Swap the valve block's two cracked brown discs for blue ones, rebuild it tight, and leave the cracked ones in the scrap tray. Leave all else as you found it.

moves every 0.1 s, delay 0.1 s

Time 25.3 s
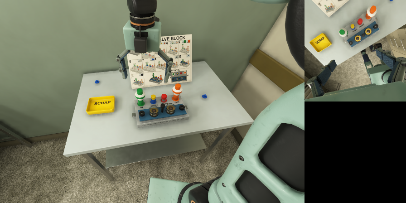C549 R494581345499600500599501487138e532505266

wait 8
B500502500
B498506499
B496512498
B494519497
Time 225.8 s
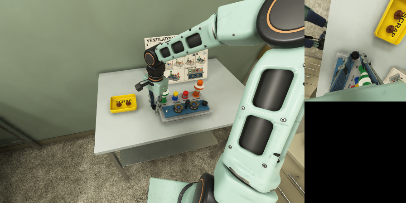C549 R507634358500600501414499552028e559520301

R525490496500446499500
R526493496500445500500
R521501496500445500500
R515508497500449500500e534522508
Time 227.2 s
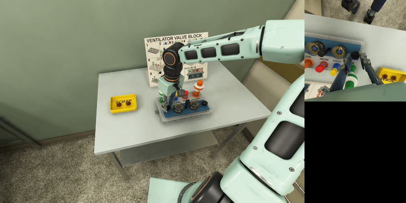C549 R520634356500600500420500440028e580530302

R500503500
hold
R500501500
hold
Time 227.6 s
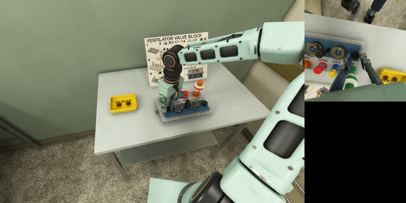C549 R520636356500600500420500440028e580530302

hold
R500503500
R500506500500504501500
R500505500500523501500
R500502500500545500500
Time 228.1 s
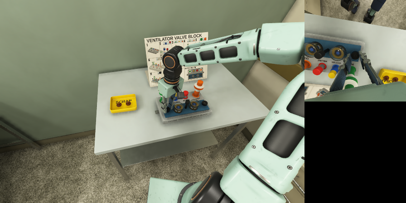C549 R520637356500600500417500445028e579529302

R500502500499556500500
R500502500499558500500
R500502500500558500500
R500502500500558500500
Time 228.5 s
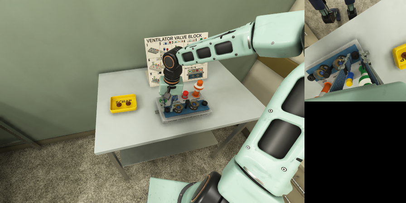C549 R520637356500600500403500523028e569522299

R500502500500558500500
R500501500500558500500
R500501500500558500500
R500501500500558500500
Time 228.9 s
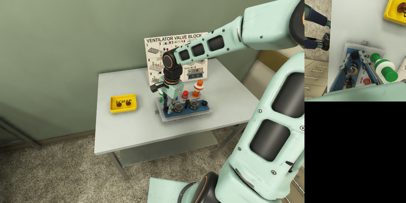C549 R520637356500600500455500589028e559516295

R500501500499557500500
R500501500499558500500e485496498
R500501500499558500500
R500501500499558500500
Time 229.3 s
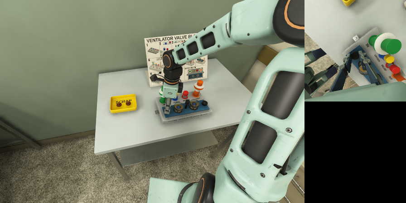C549 R520637356500600500538500592028e551514293

R500501500499557500500
R500501500500558500500
R500501500500558500500
R500501500500558500500
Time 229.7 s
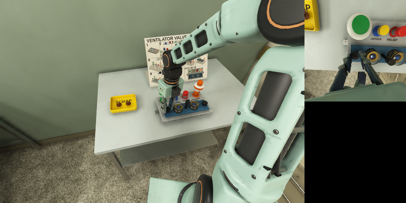C549 R520637356500600500595500531028e545512292

R500501500500558500500
R500501500500558500500
R500501500500557500500e493499500
R500501500500557500500
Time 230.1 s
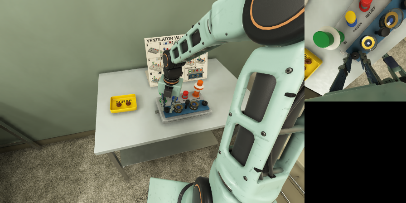C549 R520637356500600500586500448028e540512291

R500501500500558500500
R500501500500558500500
R500501500500558500500
R500501500500557500500
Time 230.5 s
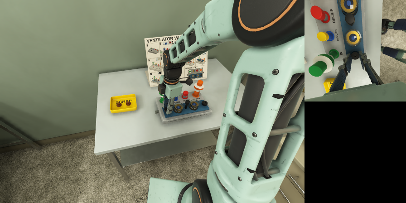C549 R520637356500600500516500401028e536511291

R500501500500557500500
R500501500500558500500
R500501500500557500500
R500501500500554499500
